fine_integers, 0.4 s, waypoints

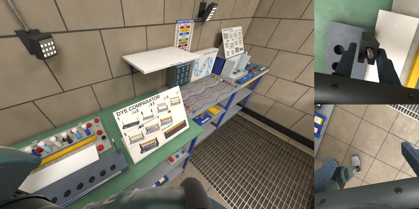R 201 -369 864, 33 1 -94, -2 -100 -1, 110. L 81 552 935, -16 14 -98, 68 73 -1, 34. Base. Head 15 40. Camera 111 22 1437, 74 20 -64, 26 -97 0
20085,-36853,86362,-30878,296,-5238,11000,8114,55214,93543,-10747,-27344,-1073,3436,0,0,0,2622,7002

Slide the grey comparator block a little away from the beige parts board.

20081,-36847,86363,-30878,296,-5238,11000,8072,55322,94455,-10730,-27347,-1037,4381,11,-14,1,2617,7011
